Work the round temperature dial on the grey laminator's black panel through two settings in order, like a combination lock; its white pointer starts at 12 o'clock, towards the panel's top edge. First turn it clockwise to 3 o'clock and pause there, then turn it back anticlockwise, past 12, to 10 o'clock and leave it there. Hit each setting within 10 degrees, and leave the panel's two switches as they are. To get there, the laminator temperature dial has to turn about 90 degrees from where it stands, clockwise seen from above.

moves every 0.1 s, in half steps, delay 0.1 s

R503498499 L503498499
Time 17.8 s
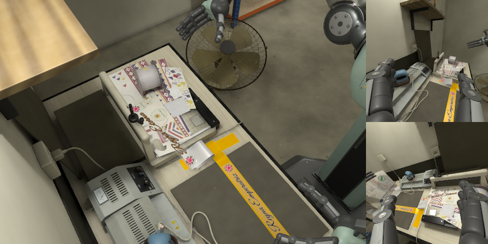C556 R510682457450529419425532558126t500425645i523574647m500574647r477574647e598605506 L558680310413507550550509586126t500576645i523426647m500426647r477426647e673725284

Ri500503499r500503499
Ri500511495r500511495
Ri500517491r500517491
Ri500521487r500521487
Ri500517489r500517489
Ri500511492r500511492
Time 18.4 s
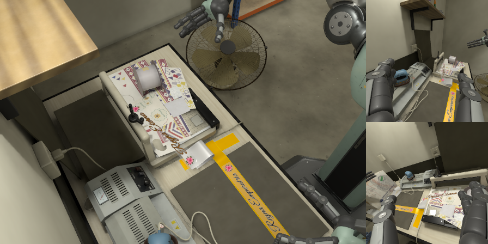C556 R510682457450529419425532558126t500425645i523592637m500574647r477592637e598606506 L558680310413507550550509586126t500576645i523426647m500426647r477426647e673725284

Ri500508494r500508494
hold
hold
R502498494499502494500t500504500m500496500
R500500486495506485500t500507500m500493500
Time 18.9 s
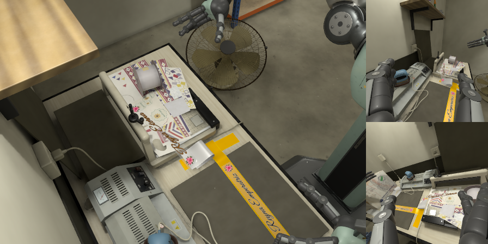C556 R510682456450529419425532558126t500424645i523603629m500574647r477603629e598606506 L558680310413507550550509586126t500576645i523426647m500426647r477426647e673725284

R499504476488512474500t500510500m500490500
R496508465484518462500t500511500m500490500
R492510452482524450500t500509500m500490500
R491512442479528444500t500508499m500490499
R491514433476532440500t500506499m500489499
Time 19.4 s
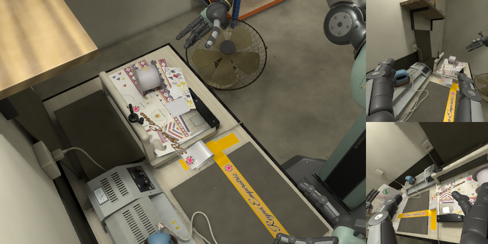C556 R508685447448536422452563561103t500438646i523603629m500559647r477603629e598603503 L558680310413507550550509586126t500576645i523426647m500426647r477426647e673725284

R487518428475534442500t500506500m500489500
R485520422475536442500t500507500m500489500
R485520422476538445500t500508500m500489500e460498484
R485520419475540446500t500509500m500488500e454502483
R485520419473540445500t500509500m500488500e449508484
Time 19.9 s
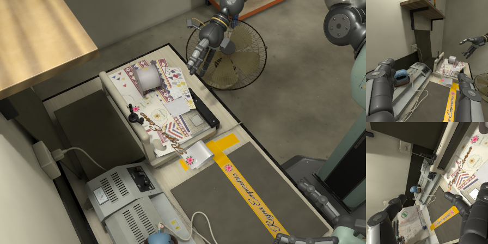C556 R504691426447548430514586549077t500447645i523603629m500542646r477603629e591601500 L558680310413507550550509586126t500576645i523426647m500426647r477426647e673724284

R484520421473542445500t500509500m500488500e444514484
R483522423474544448500t500509500m500488500e437516479
R483524423474546451500t500509500m500494500e430518472
R480524423474548451500t500509500m500495500e428518464
R479524425473548452500t500510500m500496500e426516453
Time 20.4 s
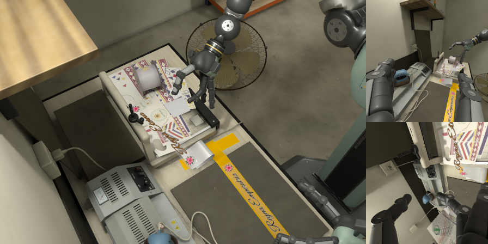C556 R498699405447559439568573511051t500459645i523603629m500527647r477603629e575605495 L558680310413507550550509586126t500576645i523426647m500426647r477426647e673724284

R482526424474548455500t500511499m500497500e425512438
R479526425474550455500t500512499e428504423
R478528427473552457500t500504499i500499501m500493498r500499501e432502412
R478530427474554460500t500510497i500496503m500481494r500497503e435518419
R476534430474556460500t500502500i500499500m500501500r500499500e436534426
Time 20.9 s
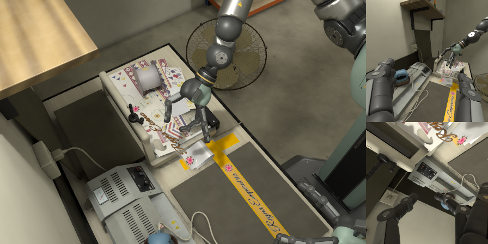C556 R492708384448568449585535459032t500471645i523603629m500521646r477603629e555608477 L558680310413507550550509586126t500576645i523426647m500426647r477426647e673724284

R473538433474556460500t500502500m500502501e439544428
R471542437474556462500t500500501i500503498m500510503r500502498e441554432
R472544444475558465500e450552433
R472542454474560467500m500504501
R478536464476556471500
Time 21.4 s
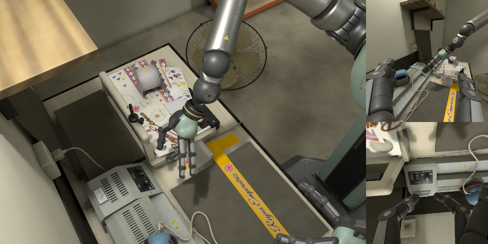C556 R483721367449577461554493416031t500474644i523603629m500522646r477603629e539620458 L558680310413507550550509586126t500576645i523426647m500426647r477426647e673725284

R479532473478552474500
R485526483482542479500
R489518491488530485500
R494510494493516493500
R498502499497506498500
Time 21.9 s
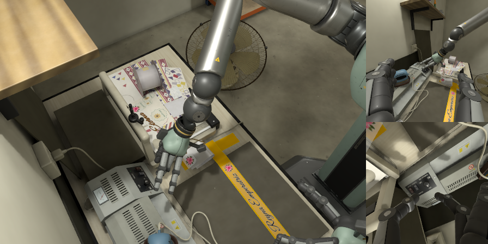C556 R479729362451581468515472405032t500475644i523603629m500524646r477603629e534627445 L558680310413507550550509586126t500576645i523426647m500426647r477426647e673725284

hold
hold
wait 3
R503496502
hold
hold
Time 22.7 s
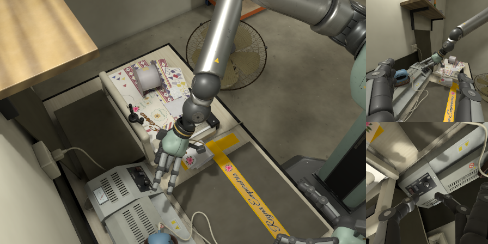C556 R479729362451581468513471405032t500475644i523603629m500524647r477603629e534627445 L558680310413507550550509586126t500576645i523426647m500426647r477426647e673725284

hold
hold
R502496501e502506497 Le493506496
Re503512499 L502496501e488510490
Re504516500 Le484514485
Re506518502 Le482516484
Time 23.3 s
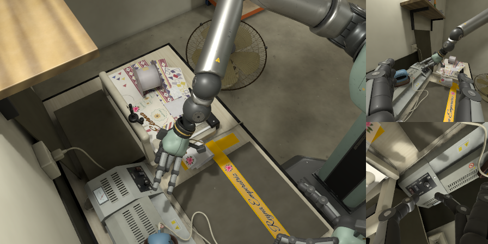C556 R479729362451581468513471405032t500475644i523603629m500524647r477603629e535628445 L558680310413507550550509586126t500576645i523426647m500426647r477426647e672726283

Re508520503 Le480518483
Re506520502 L503498502e480516483
R502498501e506520502 Le484514485
Re504516500 Le486512489
hold
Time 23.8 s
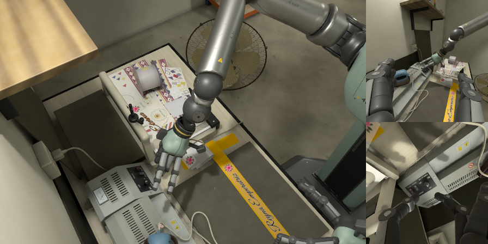C556 R479729362451581468514471405032t500475644i523603629m500524647r477603629e537633447 L558680310413507550550509586126t500576645i523426647m500426647r477426647e667730278

R502500501e500508496 L503498499e495504497
hold
hold
hold
hold
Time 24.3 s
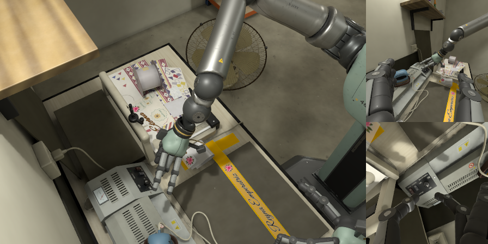C556 R478729362451581468513471405032t500475644i523603629m500524647r477603629e537634448 L558680309413507550550509586126t500576645i523426647m500426647r477426647e666731277

R497506498502496501500
R492516495505494503500
R486526491506490506500
R481532488506488506500 L502500501
R479534489504490505500
R480536487502492504500
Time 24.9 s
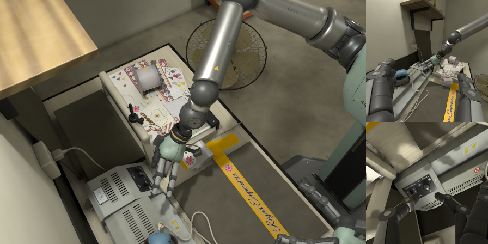C556 R475734360451581468521475405032t500475644i523603629m500524647r477603629e536637444 L558680309413507550550509586126t500576645i523426647m500426647r477426647e666731277

R480532490503496502500
R483526489
R488520490
R493516496e493522493
R497506501
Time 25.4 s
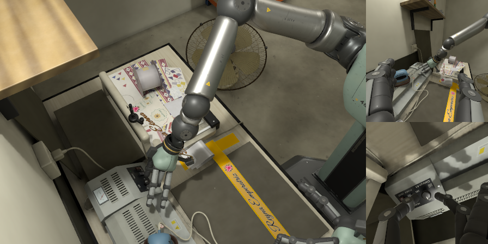C556 R470743356451581468525478406032t500475644i523603629m500524647r477603629e533642437 L558680309413507550550509586126t500576645i523426647m500426647r477426647e666731277

hold
hold
hold
Rm500498500
Rt500504500m500495500
hold
